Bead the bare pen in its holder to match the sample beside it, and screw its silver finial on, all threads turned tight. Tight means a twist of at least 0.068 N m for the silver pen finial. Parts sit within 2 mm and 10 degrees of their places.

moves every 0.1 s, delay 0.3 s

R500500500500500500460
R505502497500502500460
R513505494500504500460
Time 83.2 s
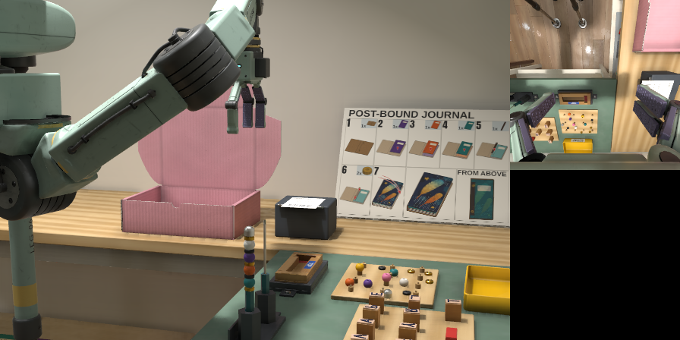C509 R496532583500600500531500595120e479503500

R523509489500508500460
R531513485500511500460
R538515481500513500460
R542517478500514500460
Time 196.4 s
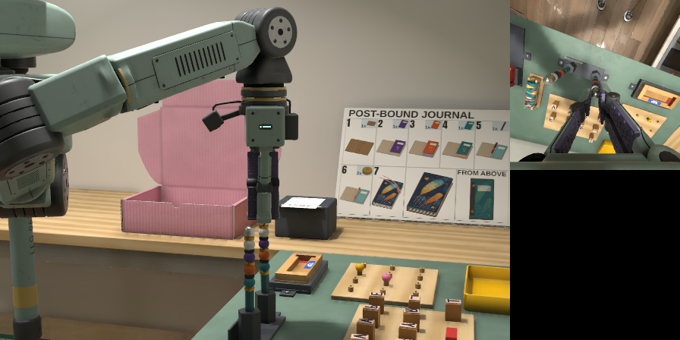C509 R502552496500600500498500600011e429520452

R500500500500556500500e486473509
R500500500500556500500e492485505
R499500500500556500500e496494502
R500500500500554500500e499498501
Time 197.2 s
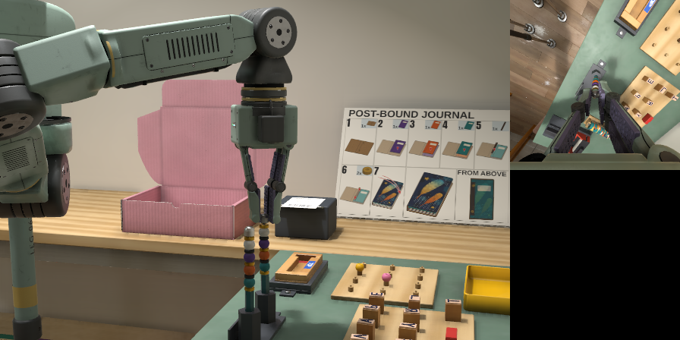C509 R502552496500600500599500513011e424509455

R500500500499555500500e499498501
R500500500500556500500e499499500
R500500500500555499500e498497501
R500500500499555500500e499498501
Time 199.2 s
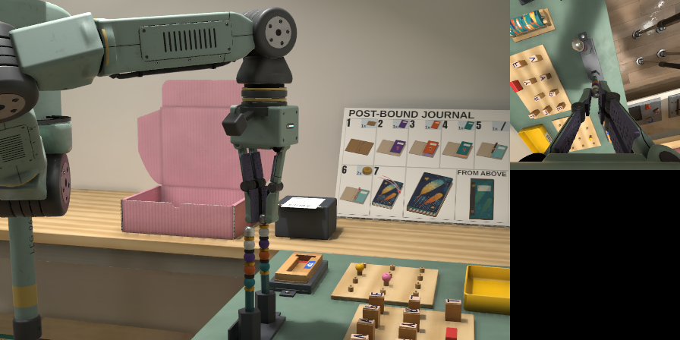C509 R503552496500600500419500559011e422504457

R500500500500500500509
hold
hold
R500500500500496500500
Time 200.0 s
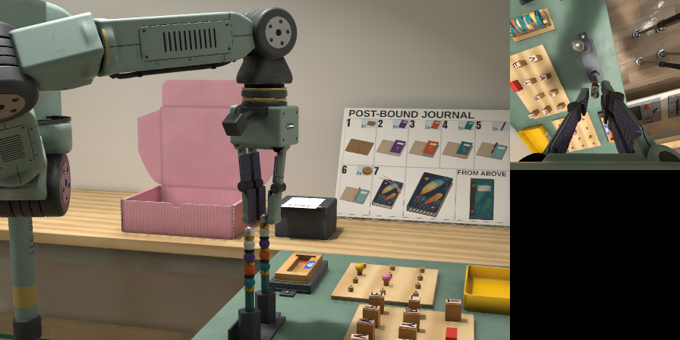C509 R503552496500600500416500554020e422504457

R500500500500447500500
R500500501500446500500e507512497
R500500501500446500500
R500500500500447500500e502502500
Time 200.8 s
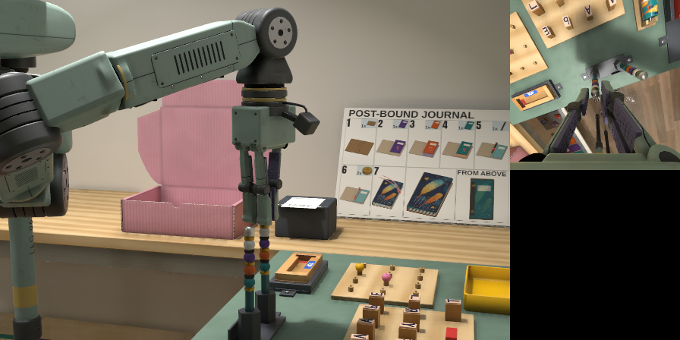C509 R503552496500600500444500417020e429519452

R499500499500446500500e498499500
R500500500500446500500e501503499
R500500500500446500500e500501500
R500500500500447500500e500501500
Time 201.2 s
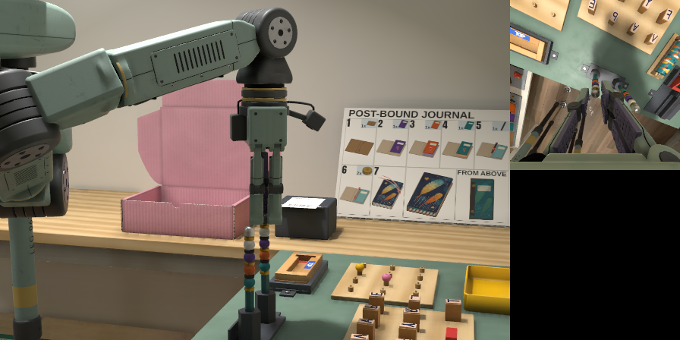C509 R502552497500600500520500402020e428518452

R500500500500447500500e499499500
R500500500500447500500e500497501
R500500500500446500500e500500500
R500500500500446500500e499499500
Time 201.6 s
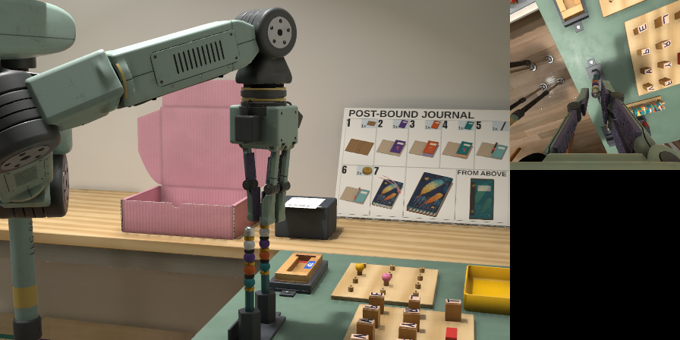C509 R502552497500600500584500447020e428518452

R500500500500447500500e502503499
R500500499500445500500e500500500
R500501500500447500500e500500500
R500500500500448500500e500499501
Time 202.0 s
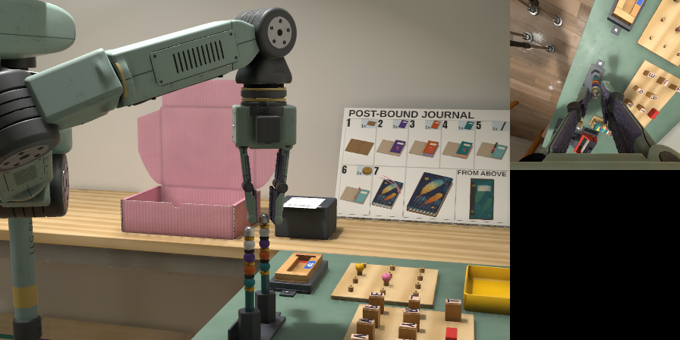C509 R502552497500600500597500523020e428518452

R500500500500446500500e500498501
R501500499500447500500e501500500
R500500500500447500500
R500500500500450500500e504504500
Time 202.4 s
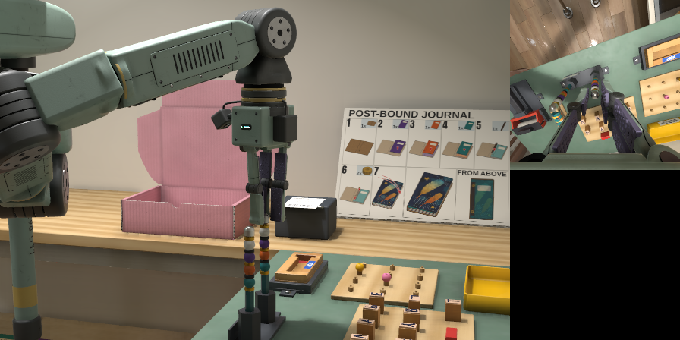C509 R502552497500600500551500586020e428518452

R500500500500469500500e498494502
R500499500500488500500
hold
R500501500500500500487
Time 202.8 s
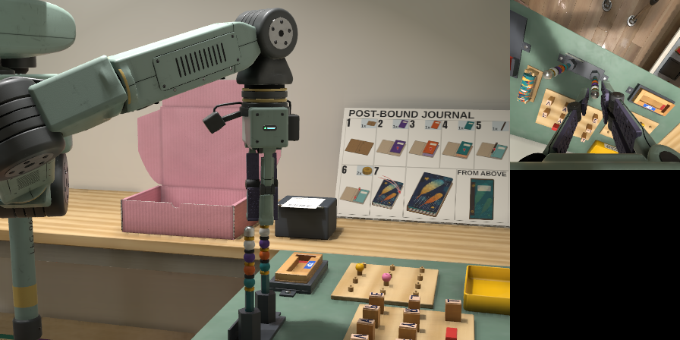C509 R503553496500600500480500598020e429520452

R500500500
hold
hold
hold
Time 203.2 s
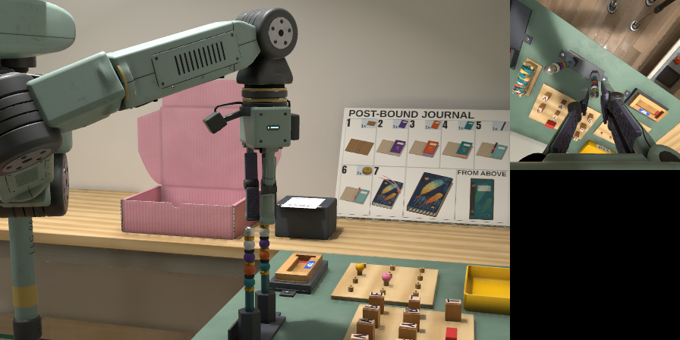C509 R503553496500600500476500597019e429519452

hold
R500500500500504500500
R500500500500523500504
R500500500500543500500
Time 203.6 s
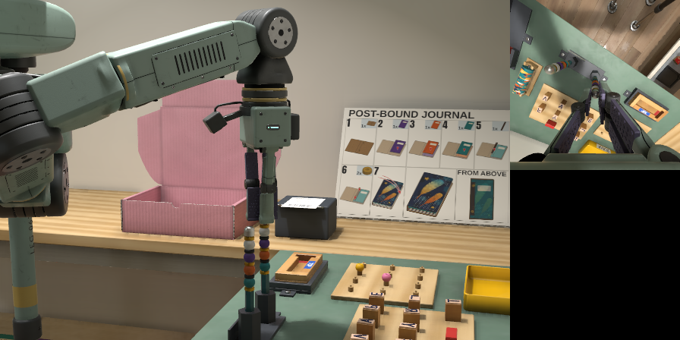C509 R503552496500600500476500597012e429519452

R499500500500552500500e487475508
R499500500500554500500
R499500500500553500500e495490504
R500500500500555500500e502505498
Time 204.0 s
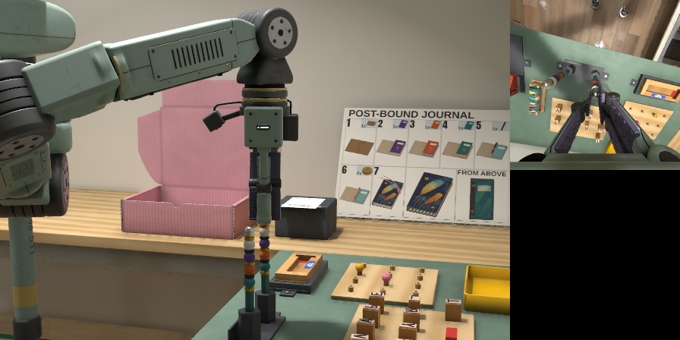C509 R503552496500600500518500598012e427515453

R500500500500554500500e501503499
R500500500500555500500e500500500
R500500500500554500500e500500500
R500500500500554500500e499497501
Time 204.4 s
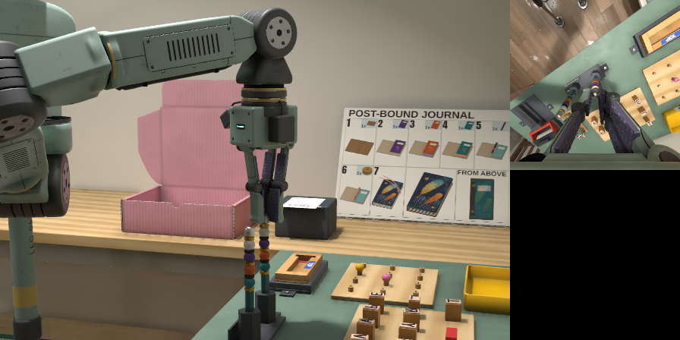C509 R502552496500600500584500555011e424510455

R500500501500554500500e500500500
R500500501500555500500e500499501
R500500500500553500500e500499501
R500500500500554500500e500500500
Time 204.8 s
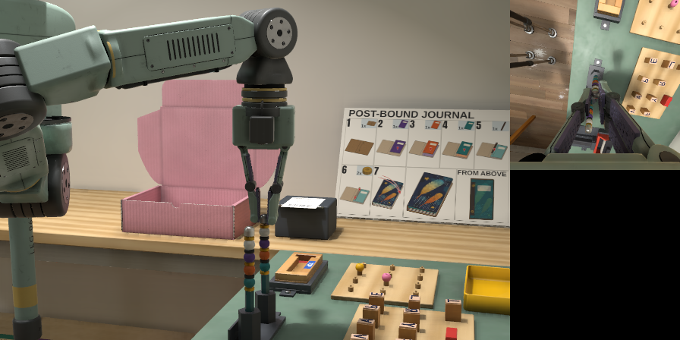C509 R502553497500600500599500488011e424509455

R500500500499554500500e501501499
R500500500499555500500e502502499
R500500500500554500500e501502499
R500500500500553500500e499498501
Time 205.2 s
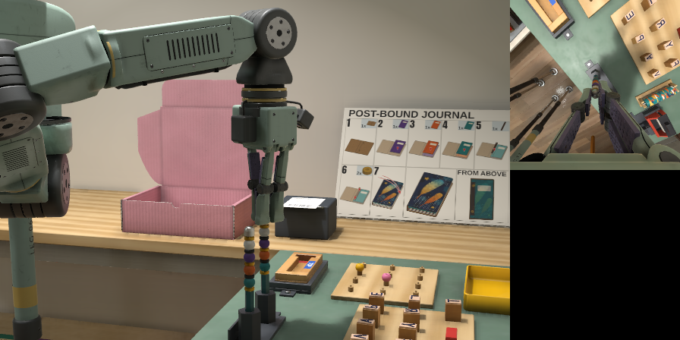C509 R503553497500600501552500414011e424509455

R500500500500555500500e500499501
R500500500500554500500e500498501
R500500499500554501500e500498501
R500500499500554501500e501499501
